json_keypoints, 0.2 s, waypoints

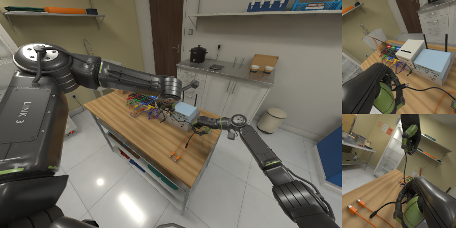R 554 17 150, -6 52 -85, 20 84 50, 0, tips 17 36 107, 20 49 108, 6 46 63, -10 43 55, -22 42 50. L 543 150 275, 16 -9 -98, -76 -65 -6, 0, tips 17 -36 106, 19 -54 108, 7 -45 62, -10 -42 56, -22 -42 51. Base. Head 16 39. Camera 107 23 627, 75 21 -63, 27 -96 0
{"right": {"points": [561.4, -45.7, 252.3, 551.8, 8.2, 145.0, 555.7, 25.1, 155.0], "thumb": [17.1, 35.9, 106.7], "index": [19.7, 48.9, 107.8], "middle": [6.2, 45.5, 62.7], "ring": [-9.8, 43.5, 55.3], "little": [-22.0, 41.6, 50.5]}, "left": {"points": [523.9, 160.7, 393.4, 535.8, 143.2, 274.8, 551.0, 156.1, 276.1], "thumb": [17.4, -35.5, 105.9], "index": [18.8, -54.1, 107.6], "middle": [6.6, -44.7, 62.4], "ring": [-10.0, -42.2, 56.3], "little": [-21.8, -41.7, 51.3]}, "base": [0.0, 0.0, 0.000], "head": [0.273, 0.681]}

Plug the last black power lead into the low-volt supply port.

{"right": {"points": [563.4, -46.3, 250.6, 556.6, 10.8, 144.7, 561.2, 27.7, 155.6], "thumb": [18.2, 47.0, 100.8], "index": [21.8, 37.9, 99.8], "middle": [6.2, 45.5, 62.8], "ring": [-9.9, 43.7, 54.9], "little": [-21.6, 41.6, 50.6]}, "left": {"points": [528.9, 172.7, 381.5, 544.1, 149.7, 264.3, 557.6, 164.4, 264.9], "thumb": [20.5, -56.2, 92.6], "index": [23.2, -35.3, 94.3], "middle": [6.5, -44.7, 62.3], "ring": [-10.1, -42.4, 56.0], "little": [-21.5, -41.7, 51.3]}}
